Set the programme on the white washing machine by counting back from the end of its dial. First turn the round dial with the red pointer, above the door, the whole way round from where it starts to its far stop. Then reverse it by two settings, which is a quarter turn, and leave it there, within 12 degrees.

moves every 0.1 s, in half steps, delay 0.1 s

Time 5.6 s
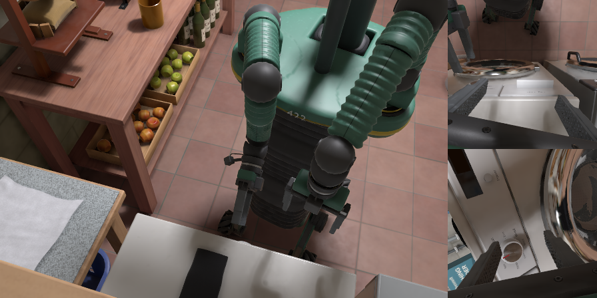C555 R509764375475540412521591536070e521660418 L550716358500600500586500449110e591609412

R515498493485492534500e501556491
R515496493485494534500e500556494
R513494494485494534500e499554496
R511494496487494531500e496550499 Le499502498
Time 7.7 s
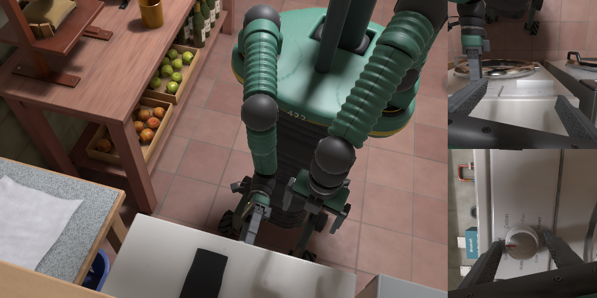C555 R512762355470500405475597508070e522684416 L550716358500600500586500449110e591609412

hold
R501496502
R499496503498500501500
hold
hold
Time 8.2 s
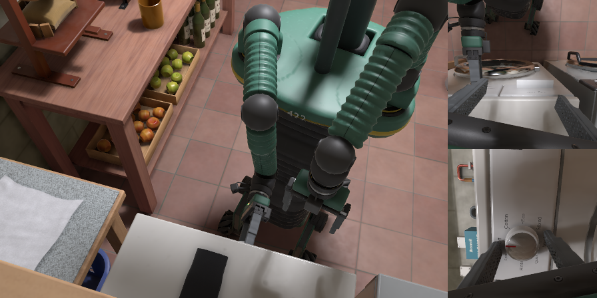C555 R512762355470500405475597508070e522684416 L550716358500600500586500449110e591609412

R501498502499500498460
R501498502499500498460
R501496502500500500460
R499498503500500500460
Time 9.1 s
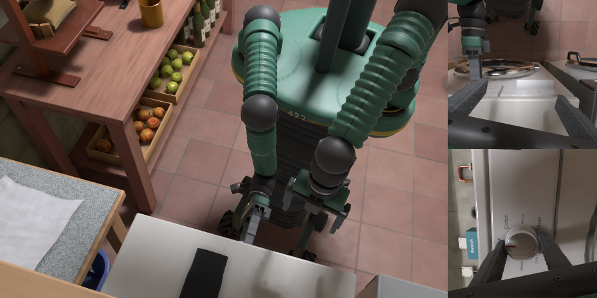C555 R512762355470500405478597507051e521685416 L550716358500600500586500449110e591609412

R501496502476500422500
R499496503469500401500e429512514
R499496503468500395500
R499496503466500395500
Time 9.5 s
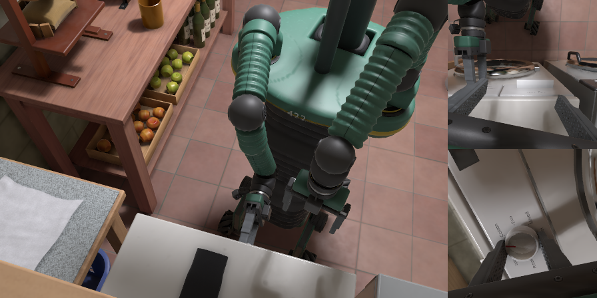C555 R512762355470500405528596491051e512686418 L550716358500600500586500449110e591609412

R499496503466500395500
R499498503466500395500
R499498503468500395500e437532534
R499498503468502395500
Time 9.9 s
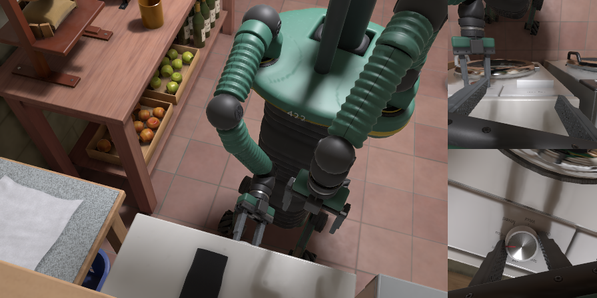C555 R512761355470500405585545473051e498691422 L550716358500600500586500449110e591609412

R499498503468502395500
R499498503468500395500
R499498503466500395500e452546548
R499500503466502395500
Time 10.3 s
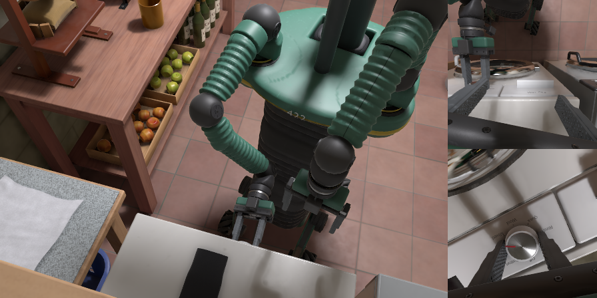C555 R511761355470501405590466471051e487698430 L550716358500600500586500449110e591609412

R501500502468500395500
R501500502468500395500
R501500502468500395500
R501500502466500395500
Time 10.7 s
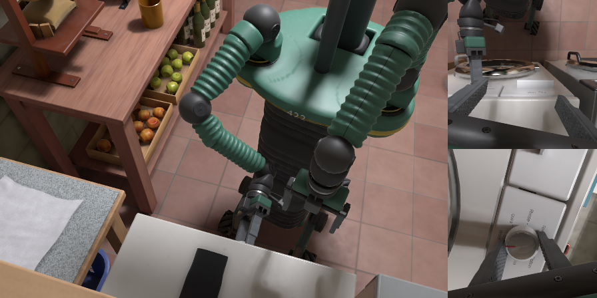C555 R511762355470501405539409487051e479708441 L550716358500600500586500449110e591609412

R503498501466500397500e491530532
R503498501466500397500e499512511
R503498501466500395500e502502499
R503498501466502395500e503500497
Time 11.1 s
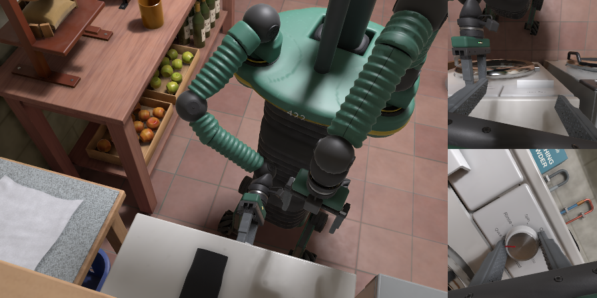C555 R511762355470501405464407510051e476714448 L550716358500600500586500449110e591608412

R503498501466502395500e504502499
R503496501466502395500e503502497
R503496501466502395500e505500494
R503496501467502399500e503502497
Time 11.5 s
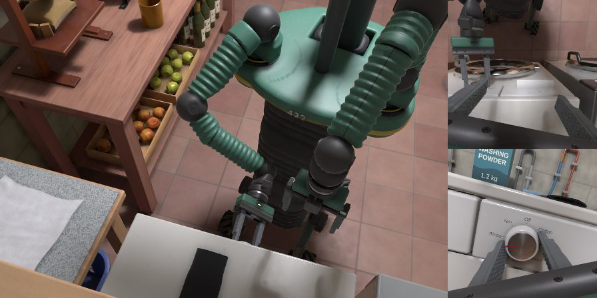C555 R511762355470501405411463527051e476714448 L550716358500600500586500449110e591608412

R503496501470502409500e505502496
R503496501474502424500e503502497
R501496502480502441500e504502499
R501496502484502455500e504502499
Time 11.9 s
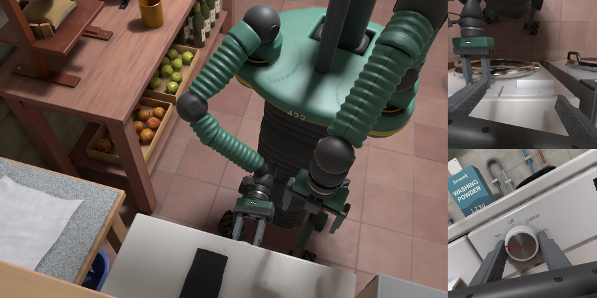C555 R512762355471501404409531528051e477714447 L550716358500600500586500449110e591609412

R501496502489502466500
R501496502494502479500e500502500
hold
hold
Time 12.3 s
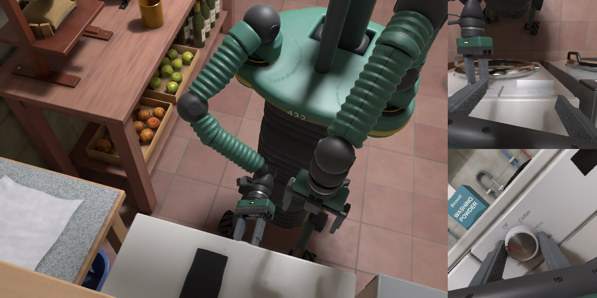C555 R512762355470500405420555525051e477714447 L550716358500600500586500449110e591609412

hold
hold
R499496503506500521500
R499496503515500548500
R499496503523500575500
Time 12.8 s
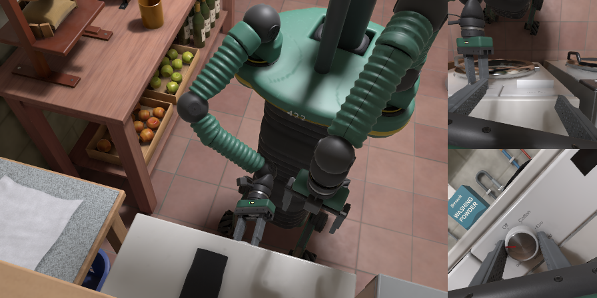C555 R512762355470500405418551526051e477713446 L550716358500600500586500449110e591609412

R499496503528500592500
R499496503531500599500
R499496503531500599500e531458453
R501496502531500599500
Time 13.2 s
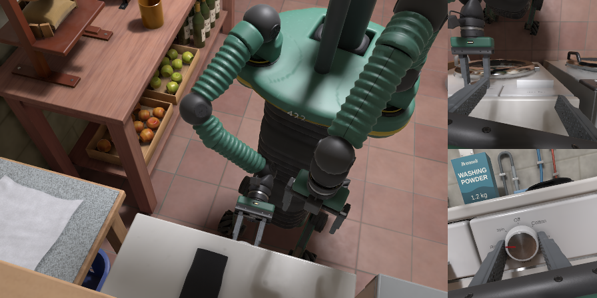C555 R512762355470500405405488530051e480706438 L550716358500600500586500449110e591609412

R501496502530500596500
R501496502524500576500
R501496502517498555500
R501496502509498529500
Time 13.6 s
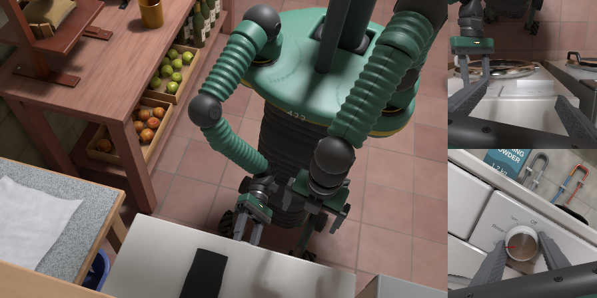C555 R511762355470500405435427521051e487698430 L550716358500600500586500449110e591608412

R501496502503500510500
hold
hold
hold
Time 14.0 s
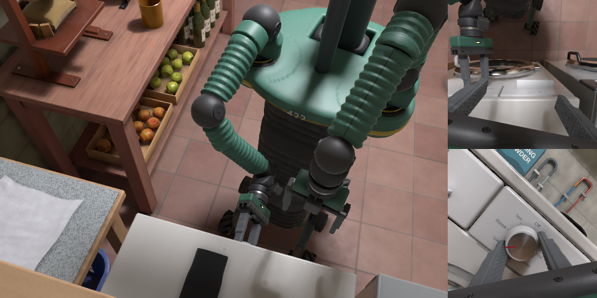C555 R511762355470500405445418517051e489697429 L550716358500600500586500449110e591608412

hold
R501494504
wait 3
R501496502
hold
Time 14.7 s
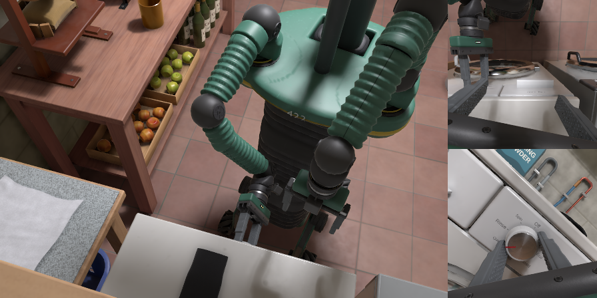C555 R511762355470500405445418517051e489697429 L550716358500600500586500449110e591608412

hold
hold
R501496502500500500524
hold
hold
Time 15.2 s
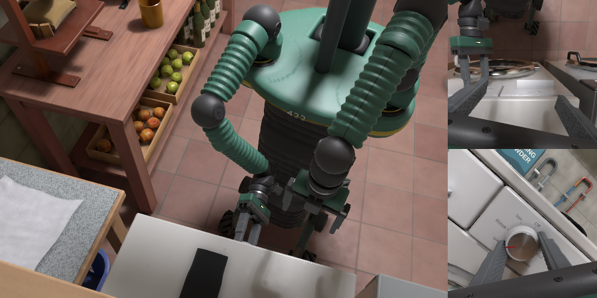C555 R511762355470500405445418517055e489697429 L550716358500600500586500449110e591608412

hold
R501498504
R505496515502500499500
R509496529504500499500
